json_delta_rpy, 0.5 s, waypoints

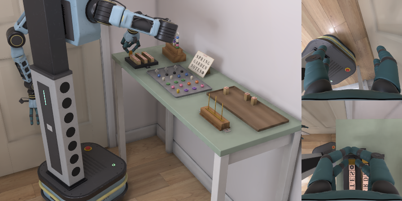R 371 -44 887, 16 43 -89, 94 -35 0, 0, tips 19 -7 128, 19 5 127, -19 15 130, -19 -14 130. L -46 348 465, 0 0 -100, 70 71 0, 112, tips 19 66 131, 19 -66 131, -19 -66 131, -19 66 131. Base. Camera -991 -1531 1626, 63 62 -47, 69 -72 -1

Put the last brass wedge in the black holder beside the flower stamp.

{"right": {"position": {"x": -1.3, "y": -1.4, "z": -14.1}, "rotation": {"roll": 0.1, "pitch": -0.7, "yaw": 1.0}, "grip": 0.05, "thumb": {"thumb_x": 0.0, "thumb_y": -3.1, "thumb_z": 1.2}, "index": {"index_x": 0.0, "index_y": 3.7, "index_z": 1.6}, "middle": {"middle_x": 0.0, "middle_y": -5.6, "middle_z": -1.8}, "ring": {"ring_x": 0.0, "ring_y": 5.5, "ring_z": -1.8}}, "left": {"position": {"x": 0.2, "y": 0.1, "z": 0.0}, "rotation": {"roll": -0.1, "pitch": 0.0, "yaw": 0.0}}}
